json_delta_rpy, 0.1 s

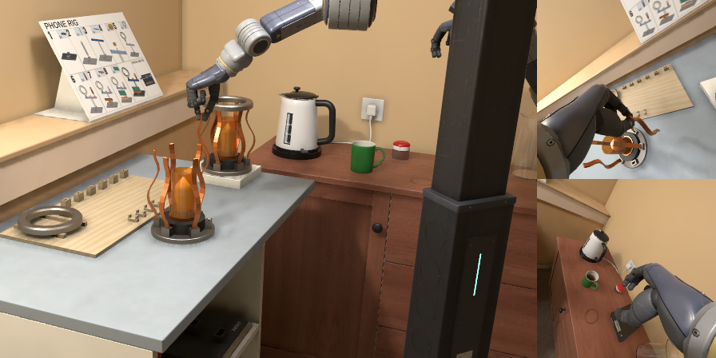R 403 -339 381, 20 1 -98, 98 0 20, 46, tips 15 16 124, 23 77 125, 6 77 125, -10 41 66, -21 39 59. L 403 410 254, 5 4 -100, -52 -85 -6, 0, tips 15 -38 125, 17 -52 126, 7 -45 64, -10 -42 57, -22 -41 52. Base. Camera -1107 981 637, 84 -43 -32, -44 -90 4

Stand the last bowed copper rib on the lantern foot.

{"right": {"position": {"x": -0.2, "y": -0.4, "z": -0.1}}, "left": {"position": {"x": -23.2, "y": -0.1, "z": -0.8}, "rotation": {"roll": 0.2, "pitch": 0.6, "yaw": 1.6}}}
